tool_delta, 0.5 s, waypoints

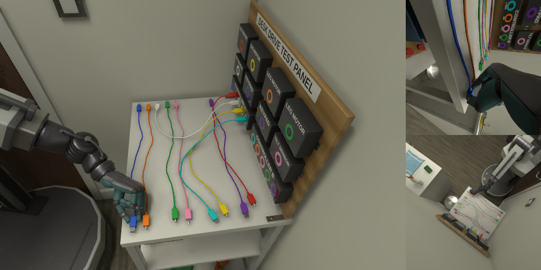R -175 631 289, 11 64 -76, 99 2 16, 0, tips 15 37 121, 16 64 122, 7 33 79, -8 30 71, -16 31 63. Base. Camera 644, 2 72 69, 100 -2 0

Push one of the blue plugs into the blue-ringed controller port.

R475519473500500500500t501512495i502488497m500499494r500498494l500499495 B500500500
